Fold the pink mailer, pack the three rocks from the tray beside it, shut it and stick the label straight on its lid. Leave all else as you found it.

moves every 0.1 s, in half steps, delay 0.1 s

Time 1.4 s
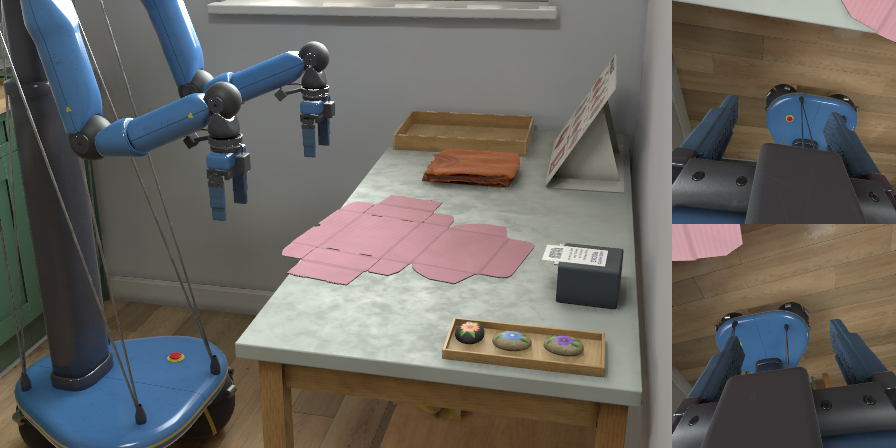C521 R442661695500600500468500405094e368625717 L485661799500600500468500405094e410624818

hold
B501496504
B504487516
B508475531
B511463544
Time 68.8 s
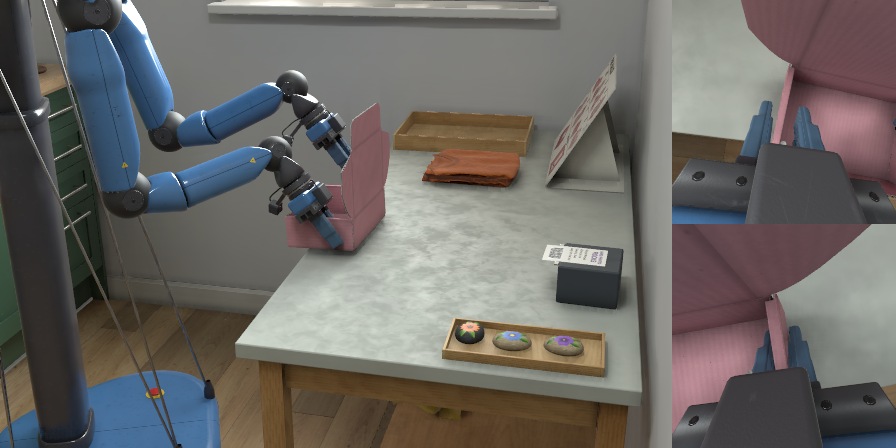C521 R499681696557579477466498406013e394643674 L507659755558579482471500404026e398639774

R527498428
R526498426501498499500
R522498437501496499500
R517498451
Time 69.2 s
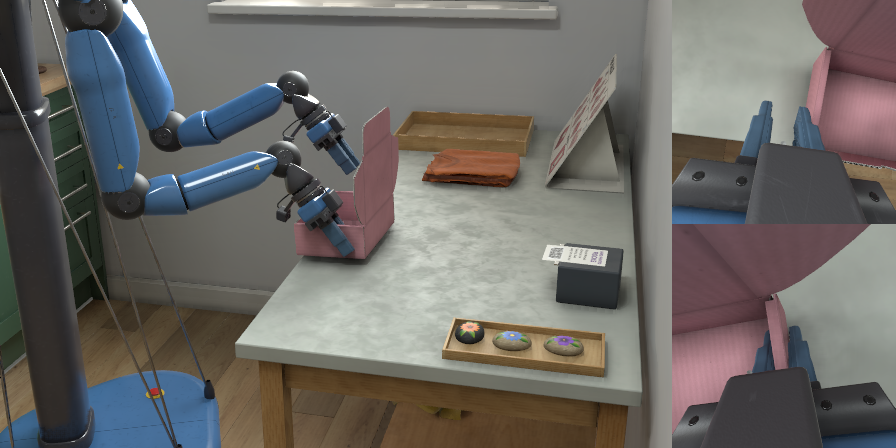C521 R505680681557579479468498405013e394643673 L507659755558580482471500404026e398639774

R512500465
R510500474500498500500
R509502478
R506506481500500500515
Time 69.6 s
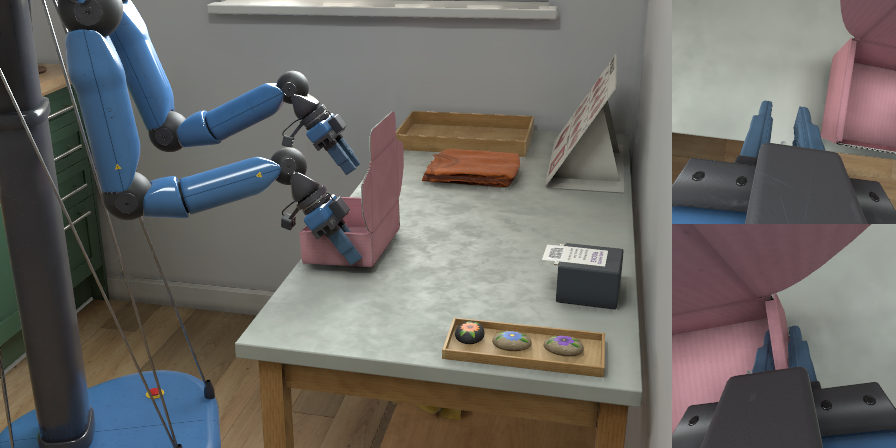C521 R508680672558579480470498405013e395643672 L507659755558580482471500404026e398639774

R504512487
R501518493
R500512497
R499500499
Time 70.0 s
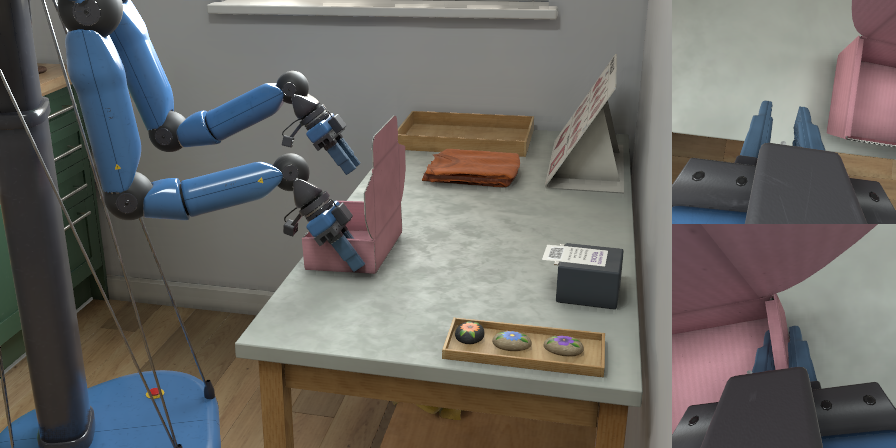C521 R509683669558579481470498405013e395643672 L507659755558580482471500404026e398639774

R496470502
R489436503
R485414505
R480412498500500500511
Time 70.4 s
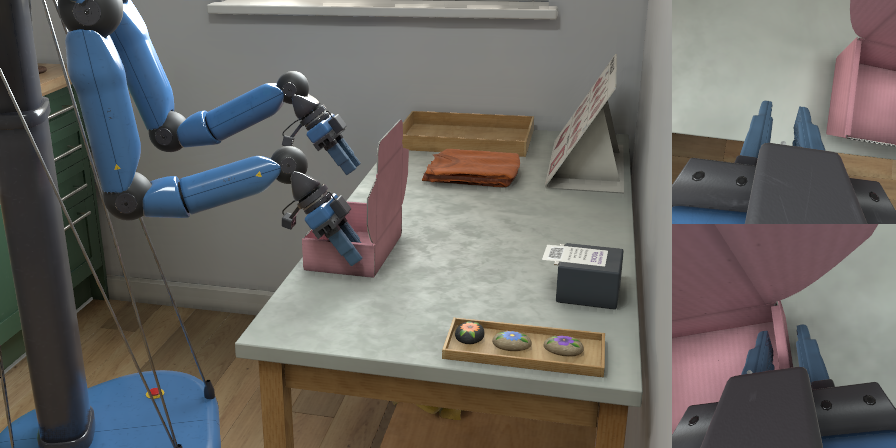C521 R507676669558579480470498405028e395643672 L507659755558580482471500404026e398639774

R474440460503498506500
R465476420505498512506
R459498396505506512500
R456506390503512511505
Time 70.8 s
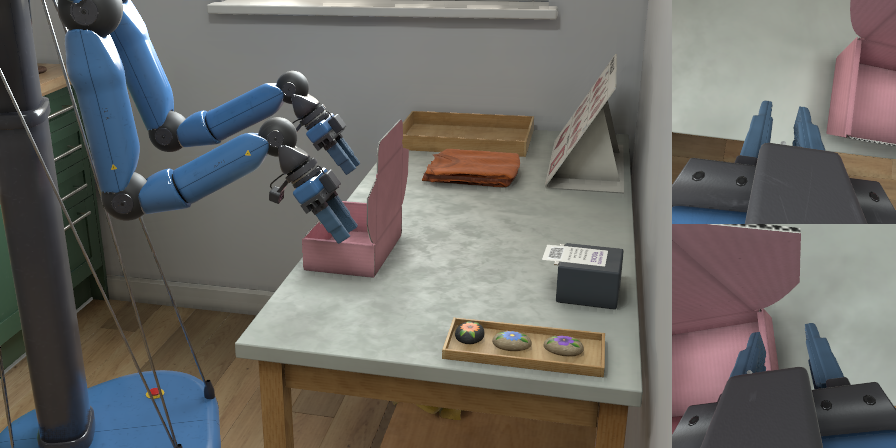C521 R501663661555582483471499404045e394643671 L507659755558580482471500404026e398639774

R455506389502516510500
R455506389502516510506
R455506389500516508500
R455506389500516506505
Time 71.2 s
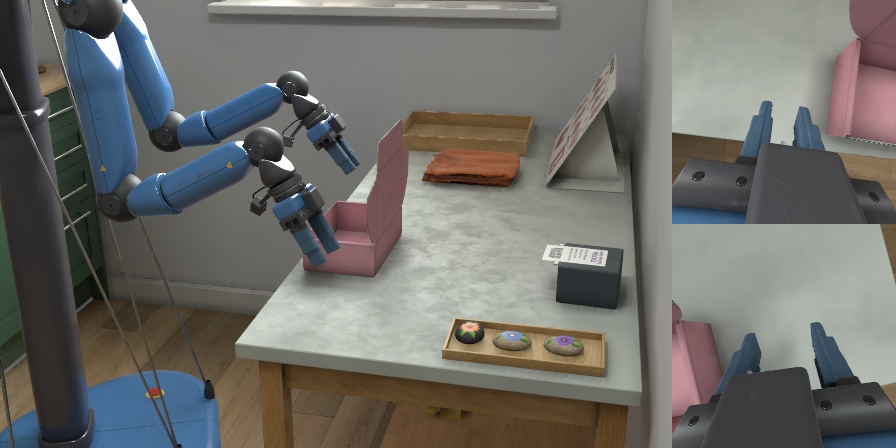C521 R491664637546586480462499408056e393643670 L507659755558580482471500404026e398639774

R455506389499518504500
R455506389499518504505
R453506391500516503500
R449504392500516503506
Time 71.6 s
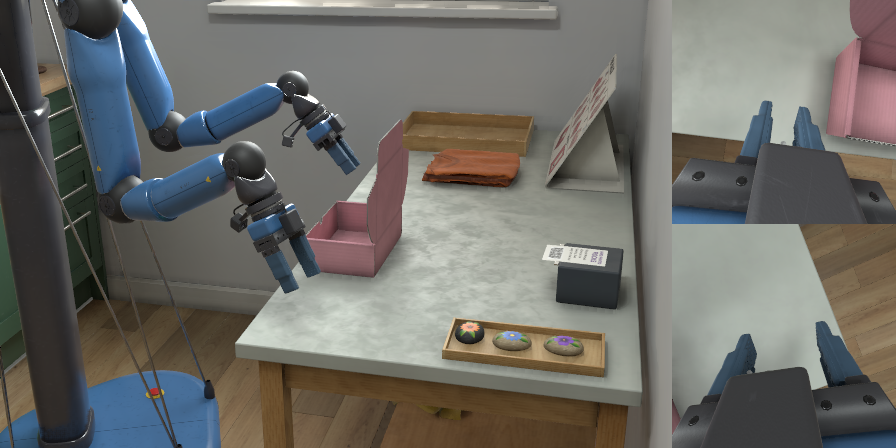C521 R481666612541588475451498413066e394643667 L507659755558580482471500404026e398639774

R449504392500514500500
R449504392500514500505
R449502392499514499500
R452500392498512496505
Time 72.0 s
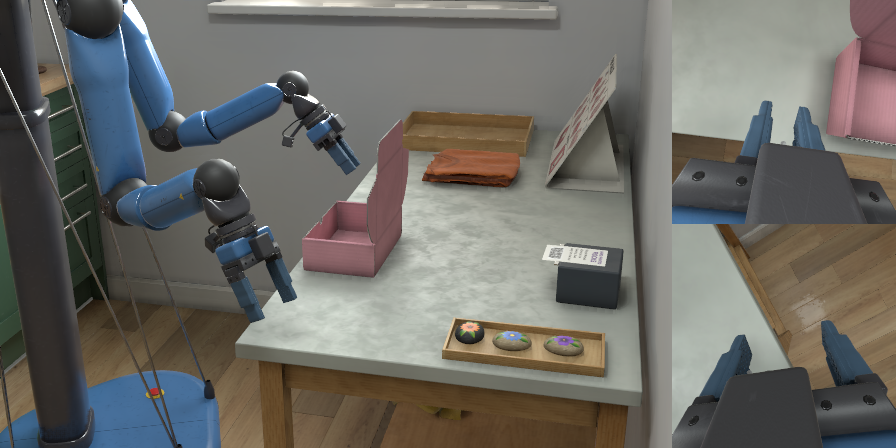C521 R469667588538588472442499419077e397642661 L507659755558580482471500404026e398639774

R451500393497510497500
R452500400497508497503
R459500420497506497500
R467498441497506497500
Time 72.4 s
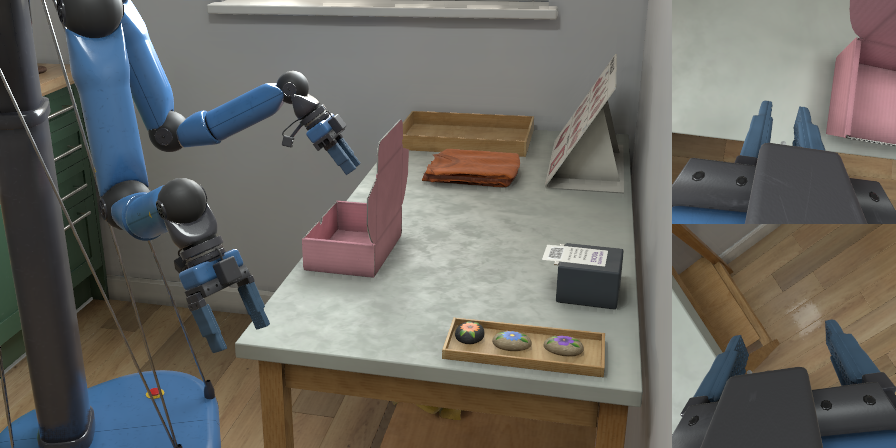C521 R458667565538587469436500423085e399640651 L507659755558580482471500404026e398639774

R481498470
hold
hold
hold
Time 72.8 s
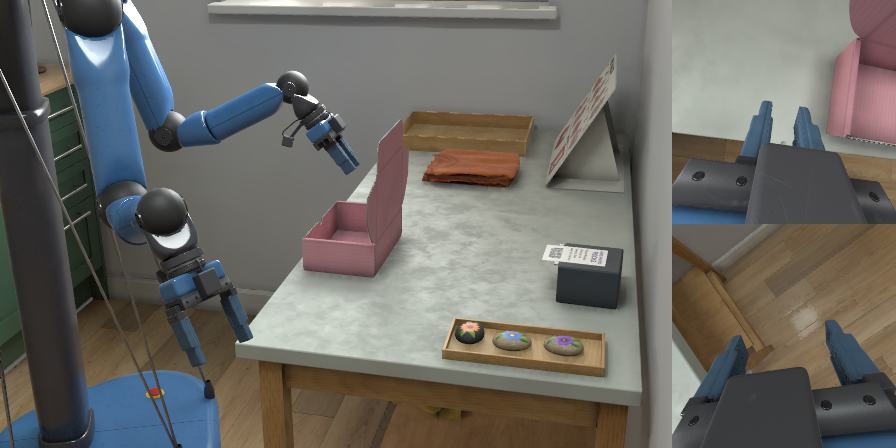C521 R453667557538586467434500425085e399639647 L507659755558580482471500404026e398639774

hold
R500500497 L499498499
L496498499
L497498500
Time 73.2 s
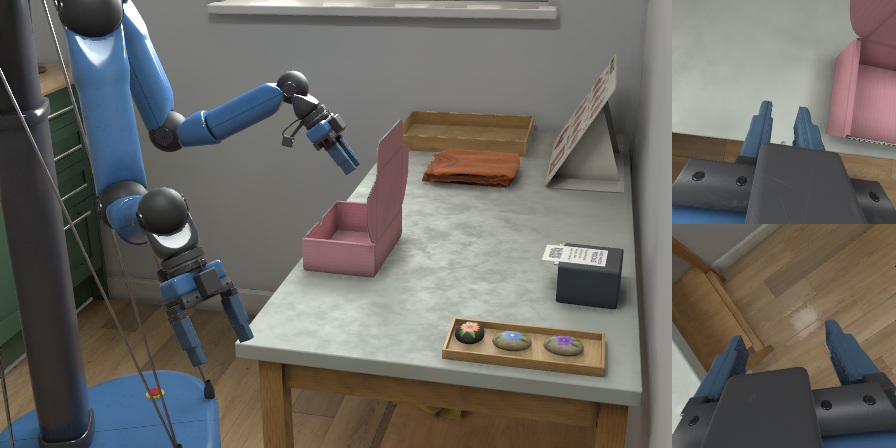C521 R453667557538586467434500425085e399639647 L507659755558580482471500404026e398639774

hold
hold
hold
B501499503
B502495513
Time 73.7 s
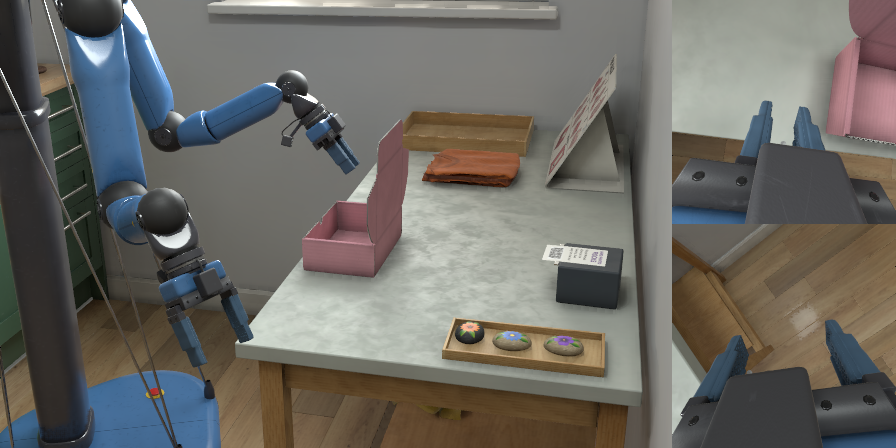C521 R453667557538586467434500425085e399639647 L507659755558580482471500404026e398639774

B505489527
B508483540
B510478551
B511475560
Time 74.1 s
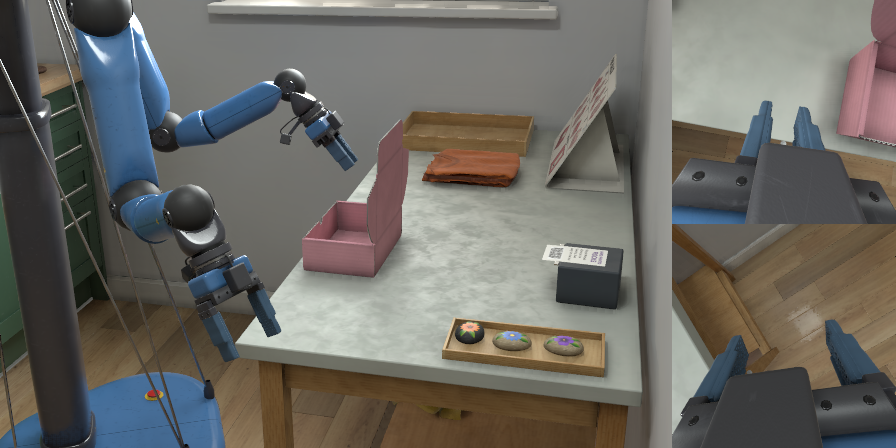C521 R468667561541586470440500420085e408639646 L506659762559579487478500402026e397639773

B513472567
B514471571
B514471572
B514473569
